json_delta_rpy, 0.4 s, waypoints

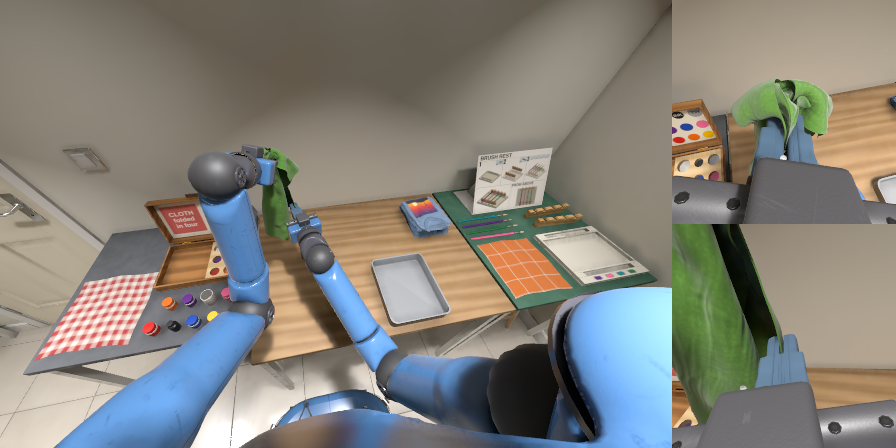R 654 22 342, 97 25 -4, 25 -97 0, 2. L 614 66 534, 85 -21 -48, -31 -94 -15, 7. Base. Camera 108 -14 845, 66 -12 -74, -18 -98 0

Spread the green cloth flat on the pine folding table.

{"right": {"position": {"x": 0.1, "y": 0.0, "z": 0.0}, "grip": 0.00}, "left": {"position": {"x": 0.0, "y": -0.1, "z": 0.1}, "grip": 0.00}}
